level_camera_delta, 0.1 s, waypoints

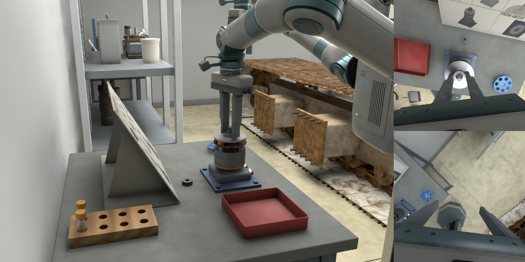R 176 137 1503, 0 100 0, 60 0 80, 128. L 95 316 1016, 0 100 0, -57 0 82, 37. Base. Camera 470, 0 30 95, 100 1 0

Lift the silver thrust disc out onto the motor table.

R500500500501500500500 L500487501500499500490 B500500500
